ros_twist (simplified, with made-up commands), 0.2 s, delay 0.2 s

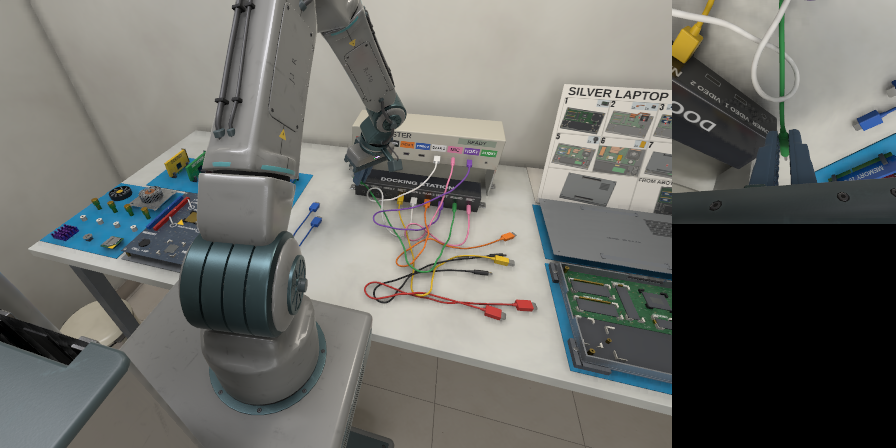R 587 -5 74, 23 29 -93, -79 62 0, 9. Base. Camera -144 -176 550, 73 24 -64, 29 -96 -3

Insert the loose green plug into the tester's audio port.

twist: {linear: {x: 0.039, y: -0.243, z: 0.068}, angular: {x: -0.01, y: -0.02, z: -0.76}}
gripper: {position: 0.000}
cmd_vel: {linear: {x: 0.000, y: 0.000}, angular: {z: 0.00}}
